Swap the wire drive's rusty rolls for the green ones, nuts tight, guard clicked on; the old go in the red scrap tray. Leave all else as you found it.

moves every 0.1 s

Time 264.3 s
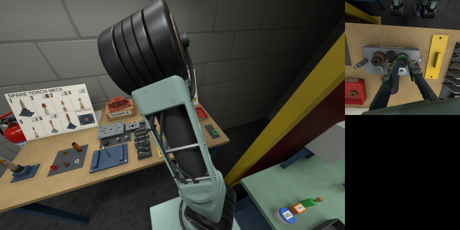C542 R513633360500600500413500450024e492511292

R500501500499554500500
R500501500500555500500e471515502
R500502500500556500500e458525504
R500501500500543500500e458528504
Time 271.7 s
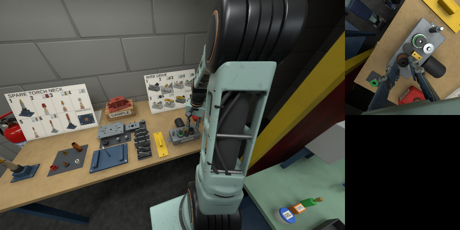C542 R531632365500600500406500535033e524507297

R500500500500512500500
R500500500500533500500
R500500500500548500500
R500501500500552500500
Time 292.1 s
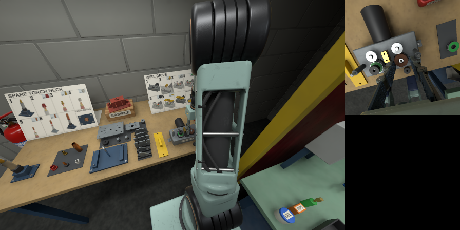C542 R531636363500600500596500527042e517508299

hold
R500500500500500500460
R500500500500500500460
R500500500500500500460
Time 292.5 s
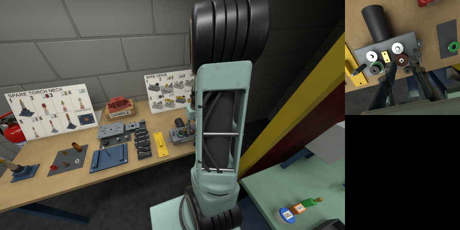C542 R531636363500600500596500527036e517508299

R501500500500500500463
hold
hold
R501499500
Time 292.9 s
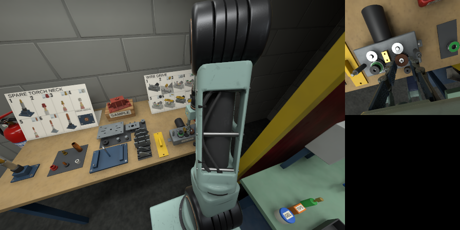C542 R531636363500600500596500527036e517508299

R501494500
R501487500
R501478500
R501473501
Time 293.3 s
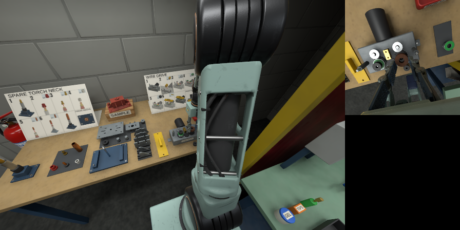C542 R531631363500600500596500527036e518507295

R501473502
R502478506
R507485516
R513492527500499500500
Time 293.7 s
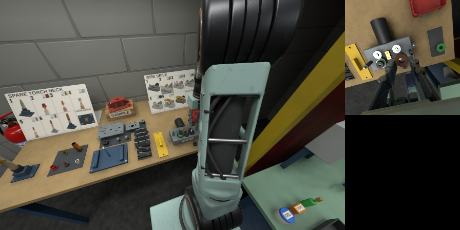C542 R534621368500600500596500527036e519506293

R517499537
R520505543
R521510544
R521513544501499500500
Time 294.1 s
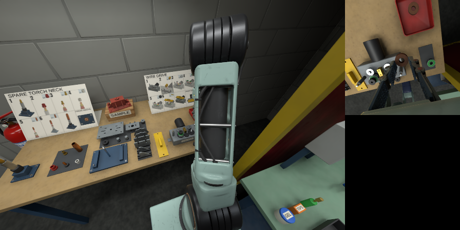C542 R543624386500600499596501528036e519513309

R521515544
R520517542
R519520540
R517522537502499500500
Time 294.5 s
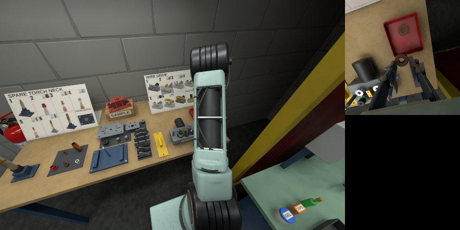C542 R550631402500600499596501528036e523526327

R513521528
R508517517
R503509508
R500503502
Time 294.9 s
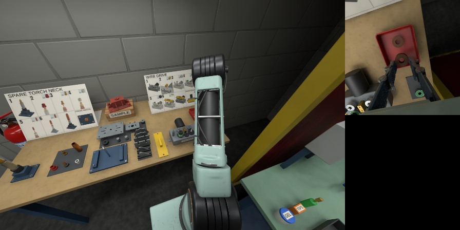C542 R554638411500600500596500529036e526534334

hold
hold
R500507501
R500515501
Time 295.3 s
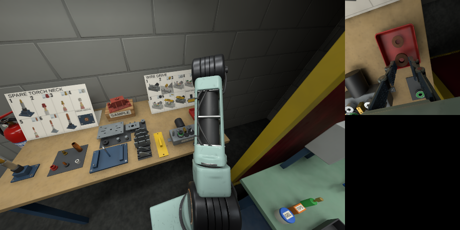C542 R554639411500600500596500529036e526535335

R500520500e496509507
R500520500e496508507
R499517500e499506505
R500513500
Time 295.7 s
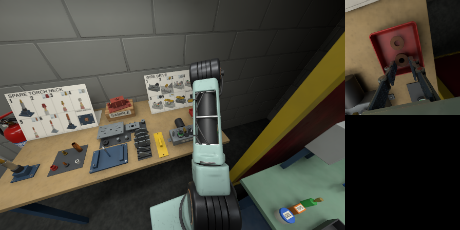C542 R554649411499600500596501529036e525538337

R501506500
hold
R500500499
hold
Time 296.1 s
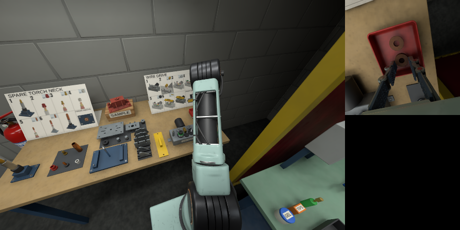C542 R554649411500600500596500529036e526539338

R499500500500500499516
hold
R500500500
hold
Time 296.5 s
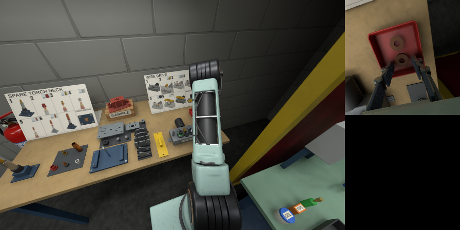C542 R554649411500600500596499529052e525539338

R501498500
R500489500
R500480500
R500477498
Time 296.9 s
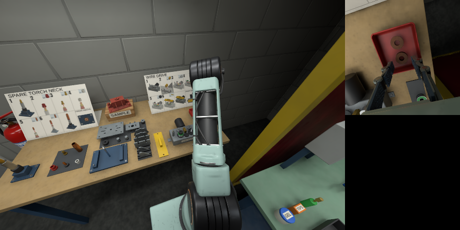C542 R554644411500600501596499529052e525537336

R502481495
R508486486
R514489475
R519493465
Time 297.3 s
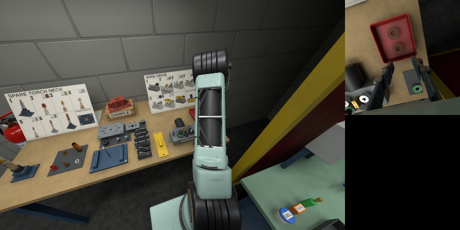C542 R558638403500600501596499529052e526530331

R522497459
R524501456
R524503456
R523505457499499500500
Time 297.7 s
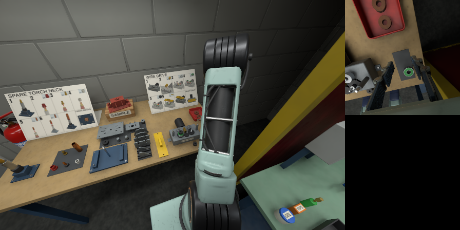C542 R568638383500600501596500529052e530521321

R522507460
R517508469
R511508480
R505506490
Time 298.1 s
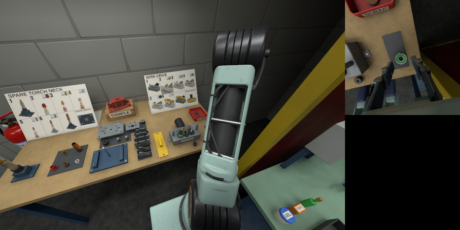C542 R575642371500600501595500530052e533517315

hold
hold
hold
R499500499
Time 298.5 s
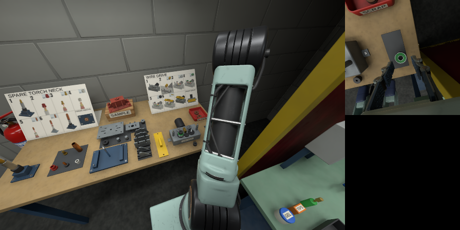C542 R575642371500600500595500530052e534518315

R497500498
R497500498
hold
hold
hold
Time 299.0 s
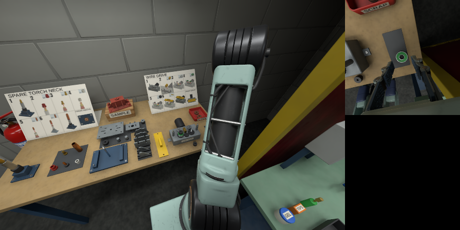C542 R574642370500600500595500530052e533517315

R500508500
R500516500
R500518500
R500514500
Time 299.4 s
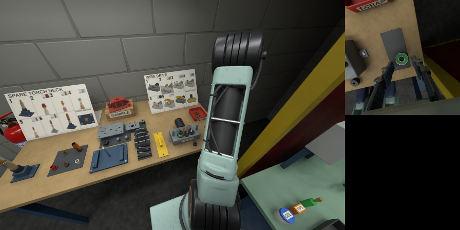C542 R574647370500600500595500530052e534519317

R500507500
R500502500
hold
hold
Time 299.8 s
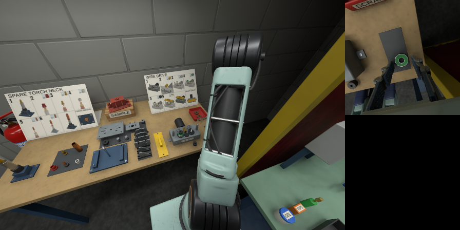C542 R574649370500600500595500530052e535520318

R500500501500500500460
R500500500500500500460
R500500500500500500460
R500500500500500500460
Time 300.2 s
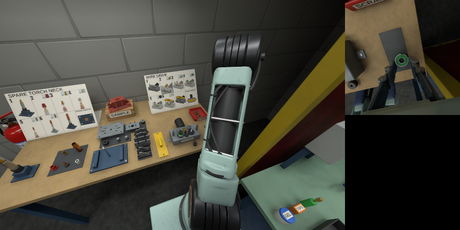C542 R574649370500600500595500530036e535520318

hold
hold
R499494500
R496483500
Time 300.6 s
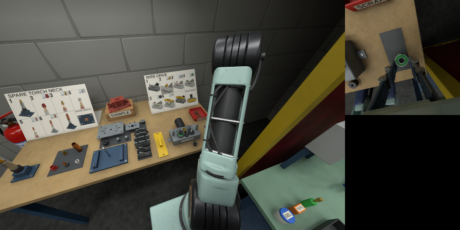C542 R574649370500600500595500530035e534520318

R490471498
R481463496500501500500
R472461494
R465463493
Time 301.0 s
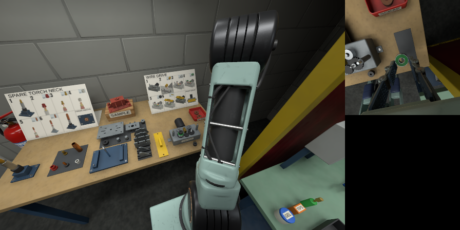C542 R564632369501600501596499529035e529512308

R461469493499501501500
R457474493
R455480492
R453486491500501500500
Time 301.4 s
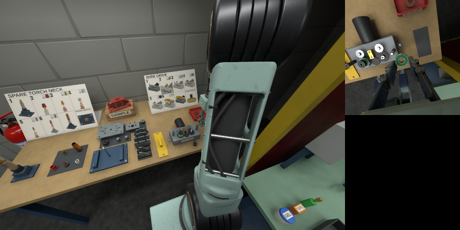C542 R545621366500600500596500528035e523506295

R457496493
R466506494499501501500
R477515496
R487520498
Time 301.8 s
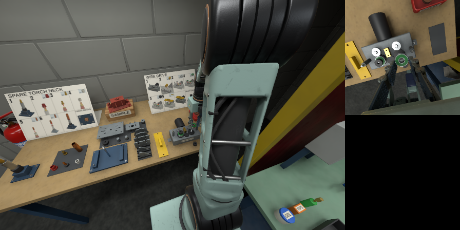C542 R532625363500600500596500527035e520505291

R494516499
R498507500
hold
hold
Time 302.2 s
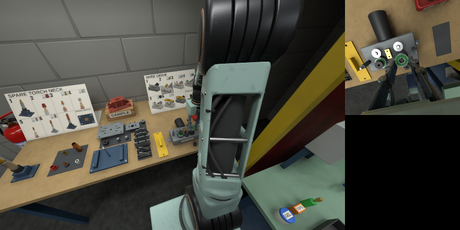C542 R531628363500600500596500527035e519506294

R500507500
R500515500
R500516500
R500512500e495503507
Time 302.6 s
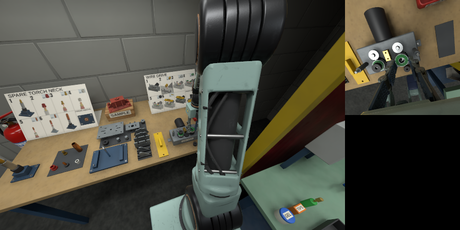C542 R531633363500600499596500527035e519507297

R500509500
R501509501
hold
R501502501
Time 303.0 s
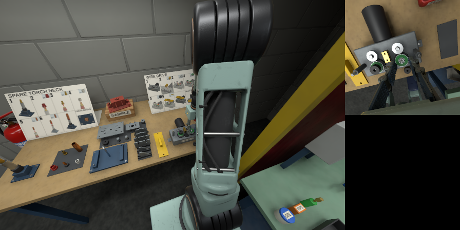C542 R531636363500600500596501527035e518508299

hold
hold
R501501501500500500510
R501501501500500500506
hold
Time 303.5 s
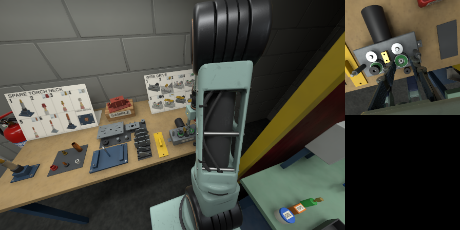C542 R531637363500600500596501527042e518508299

hold
R500495498
R501487497
R502486492
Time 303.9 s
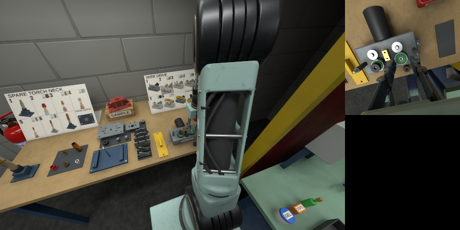C542 R531633363500600500596500527042e518507297

R504493487500499500500
R506504481
R508515476500498500500
R508522477
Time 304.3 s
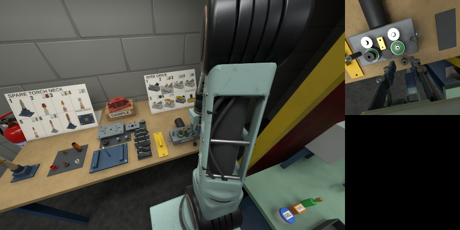C542 R534637354499600500596501529042e520506292

R506522483500499499500
R503516490
R501507496
hold
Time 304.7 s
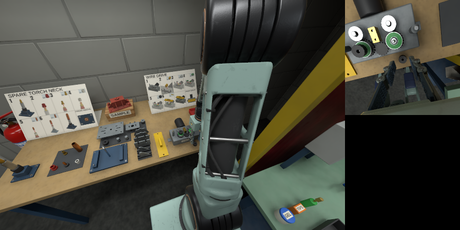C542 R535642350500600500595500530042e520506294

R500500500
hold
R500505500
R500514500
R501518500
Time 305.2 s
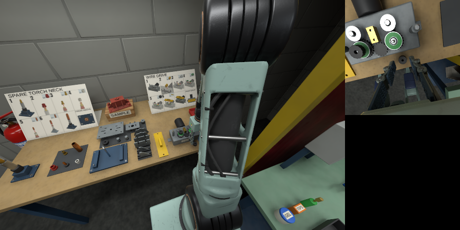C542 R535644350500600500596500530042e520507296

R501517500
R500511500
hold
hold
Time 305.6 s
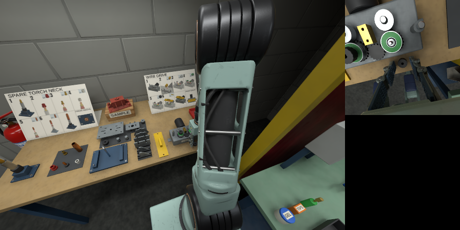C542 R535650350500600500596500530042e520509300

hold
R500500500500500500460
R500500500500500500460
R500500500500500500460
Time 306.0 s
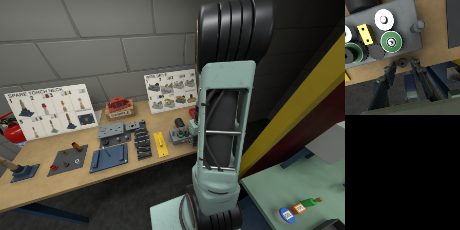C542 R535650350500600500596500530040e520509300

R500500500500500500464
hold
hold
hold
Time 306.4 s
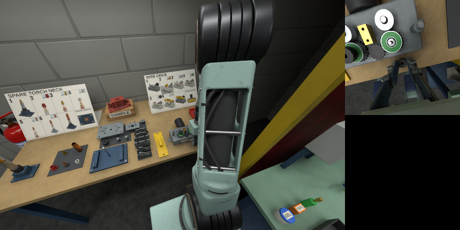C542 R535650350500600500596500530024e520509300

hold
R500494501500497500500
R500483501500493500500
R499473502500483500500
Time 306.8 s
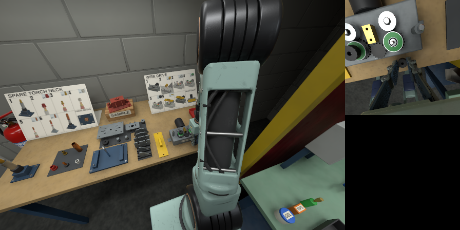C542 R535646350500600500594500534024e520507297

R498469504500470500500
R498470508500459500500
R497475511500454500500
R496480512499452500500
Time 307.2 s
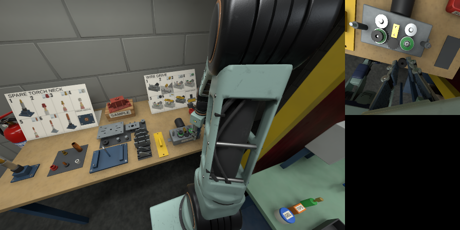C542 R534634353500600501561500580024e522505289

R495484512500452500500
R495488512500452500500
R496491513500451500500
R496493513500451500500
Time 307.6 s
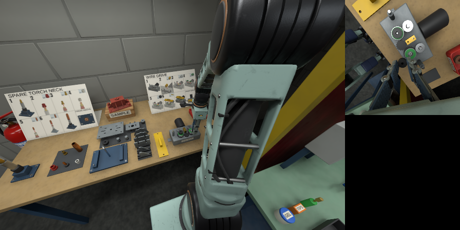C542 R533628359500600500491500600024e523505290

R496495513501452500500
R496498511501452500500
R497500510501453500500
R497502508501459500500
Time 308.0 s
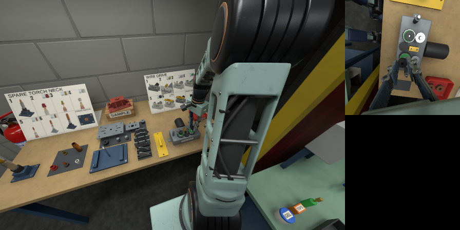C542 R531627364500600500427500569024e524506293

R498503506501468500500
R499503503500480499500
R500502500500491500500
R500501499500498500500
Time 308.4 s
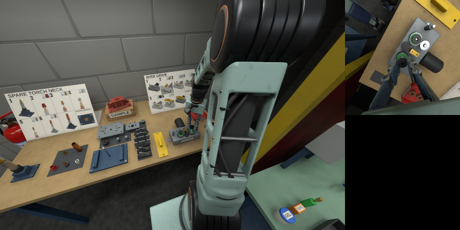C542 R530628365500600500409500541024e525506294

hold
hold
R500504500500496500500
R499507500500493500500
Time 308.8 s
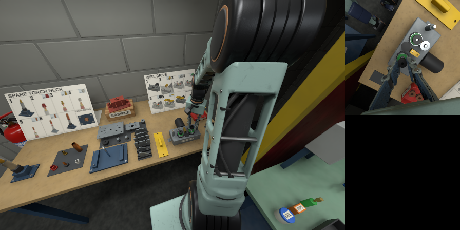C542 R530628365500600500408500539024e525506295

R499508500500495500500
R500506500500497500500
R500506500
R500506500
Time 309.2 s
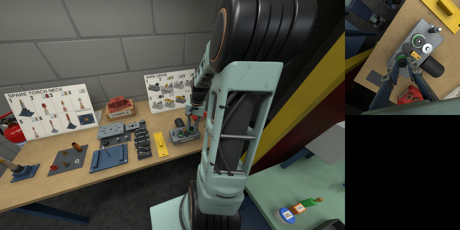C542 R530632365500600500406500533024e525507296

R500504500
hold
hold
R500502500500523500500
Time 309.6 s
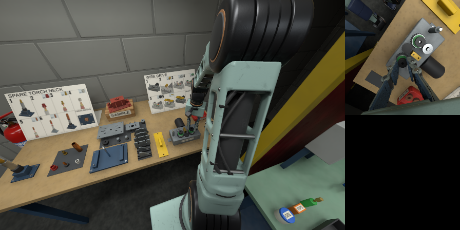C542 R530632365500600500407500538024e526507297

R500502500500546500500
R500502500500553500500
R500502500500554500500e490501502
R500502500500554500500
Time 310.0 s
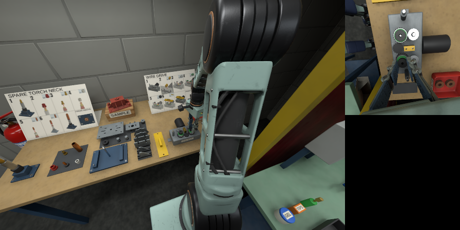C542 R530632365500600500462500592024e523507297

R500502500500554501500
R500502500500554501500
R500502501500555500500
R500502501500554500500
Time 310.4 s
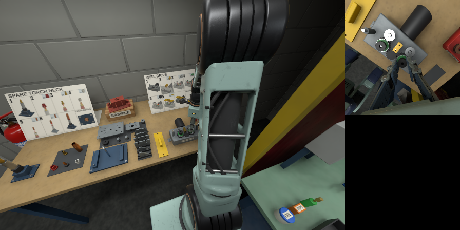C542 R530632365500600500541500591024e520507297

R500502501500555501500
R500502501500554501500
R500502501500554500500
R500502501499554500500
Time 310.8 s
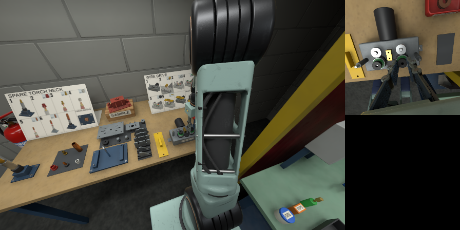C542 R530632365500600500594499534024e517508297

R500502501500555501500e488502503
R500501501500555501500
R500501501500554501500
R500501501500554501500
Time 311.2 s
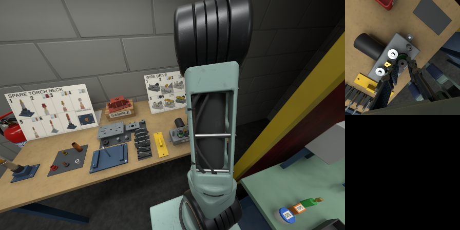C542 R530632365500600500589500455024e512508298

R500501501500555500500
R500501501500554500500
R500501501501555500500
R500501501500555500500
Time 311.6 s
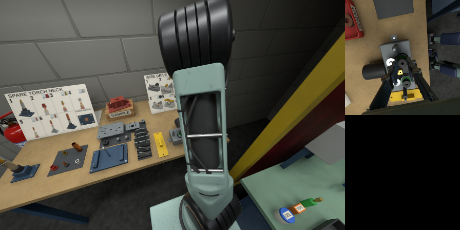C542 R530632365500600500528500404024e508509299

R500501501500554501500e483505503
R500501501501554500500
R500501501500555500500
R500501501500555500500
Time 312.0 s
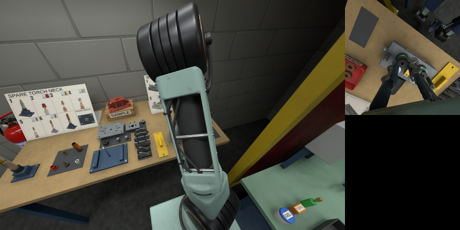C542 R530632365500600500460500409024e501512300

R500501500500555500500
R500501500500554500500
R500501500500554500500
R500501500499554500500
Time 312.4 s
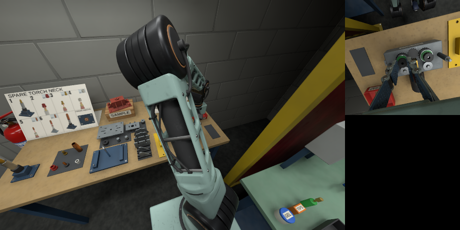C542 R530632365500600500403500476024e492515301

R500501500499554500500
R500501500500554500500
R500502500500551500500e470523509
R500501500500532500500
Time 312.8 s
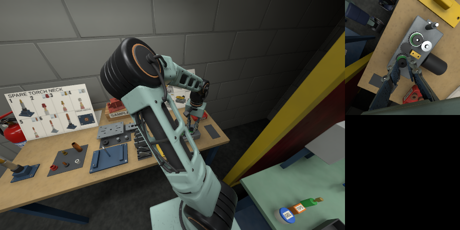C542 R531632365500600500413500549024e481522304

R499501501500511500500
hold
hold
R500501500500500500510
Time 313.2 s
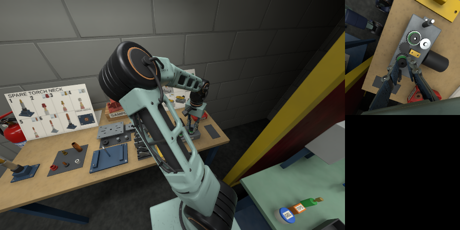C542 R530632365500600500415500553024e479524305

R500501500500500500508
hold
hold
R500500500500487500500
